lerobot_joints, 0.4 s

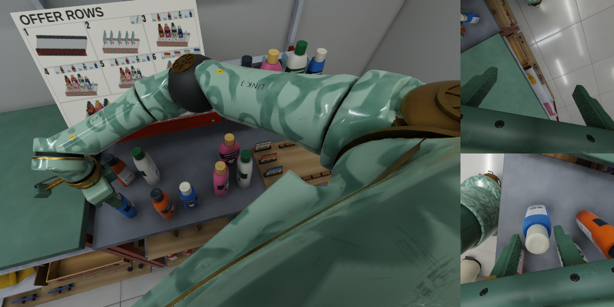R joints 80 -4 -107 64 -119 83 -43, 458 55 924, 0 0 -100, 100 0 0, 47. L joints 168 67 -131 108 -113 142 -173, 325 379 1350, 1 1 -100, -43 90 0, 110. Torso joints 429. Base. Head -41 56. Camera 91 -46 1454, 42 -36 -83, -66 -75 0
{"right_j1.pos": 80.4, "right_j2.pos": -4.1, "right_j3.pos": -106.9, "right_j4.pos": 64.1, "right_j5.pos": -119.2, "right_j6.pos": 83.0, "right_j7.pos": -43.1, "right_grip.pos": 43, "left_j1.pos": 168.1, "left_j2.pos": 66.7, "left_j3.pos": -131.3, "left_j4.pos": 108.3, "left_j5.pos": -112.9, "left_j6.pos": 142.4, "left_j7.pos": -173.0, "left_grip.pos": 100, "t1.pos": 429.2, "forward.pos": 0.0, "left.pos": 0.0, "turn_left.pos": 0.0, "pan.pos": -41.1, "tilt.pos": 56.5}

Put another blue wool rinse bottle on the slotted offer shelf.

{"right_j1.pos": 80.4, "right_j2.pos": -3.9, "right_j3.pos": -106.9, "right_j4.pos": 64.3, "right_j5.pos": -119.3, "right_j6.pos": 82.9, "right_j7.pos": -42.9, "right_grip.pos": 7, "left_j1.pos": 168.1, "left_j2.pos": 66.7, "left_j3.pos": -131.3, "left_j4.pos": 108.3, "left_j5.pos": -112.9, "left_j6.pos": 142.4, "left_j7.pos": -173.0, "left_grip.pos": 100, "t1.pos": 429.2, "forward.pos": 0.0, "left.pos": 0.0, "turn_left.pos": 0.0, "pan.pos": -41.1, "tilt.pos": 56.5}
